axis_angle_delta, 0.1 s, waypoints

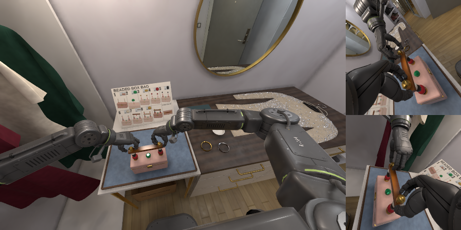R 433 -3 1053, -17 12 -98, 60 80 -1, 30, tips 13 18 104, 20 61 105, 5 61 105, -8 34 55, -18 33 50. L 431 132 1053, 7 3 -100, -25 97 1, 30, tips 13 -18 105, 20 -61 105, 5 -60 105, -8 -34 56, -18 -33 50. Base. Camera 134 -13 1539, 70 -12 -71, -17 -98 0

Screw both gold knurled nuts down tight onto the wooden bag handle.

right position: 0.1 -0.1 0.0; rotation: 0.05 0.09 0.99 21.1; gripper: 2.9; thumb: 0.0 0.0 0.0; index: 0.0 0.0 0.0; middle: 0.0 0.0 0.0; ring: 0.0 0.0 0.0; little: 0.0 0.0 0.0
left position: 0.0 0.0 0.0; rotation: 0.00 -0.06 1.00 21.8; gripper: 2.9; thumb: 0.0 0.0 0.0; index: 0.1 0.0 0.0; middle: 0.0 0.0 0.0; ring: 0.0 0.1 -0.1; little: 0.0 0.0 0.0
base: 0.0 0.0 0.0
